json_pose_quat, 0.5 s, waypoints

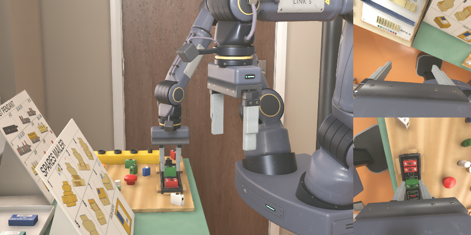R 339 -248 71, 0 0 -100, 96 -30 0, 35. L 449 369 317, 0 0 -100, 0 -100 0, 110. Base. Camera 841 1131 523, -35 -92 -20, -93 36 0
{"right": {"position": [0.339, -0.248, 0.071], "rotation": [0.000, 0.805, 0.593, 0.002], "gripper": 0.035}, "left": {"position": [0.449, 0.369, 0.317], "rotation": [0.001, 1.000, 0.000, -0.001], "gripper": 0.110}, "base": [0.000, 0.000, 0.000]}

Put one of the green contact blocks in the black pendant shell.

{"right": {"position": [0.338, -0.249, 0.063], "rotation": [0.000, 0.807, 0.590, 0.003], "gripper": 0.025}}
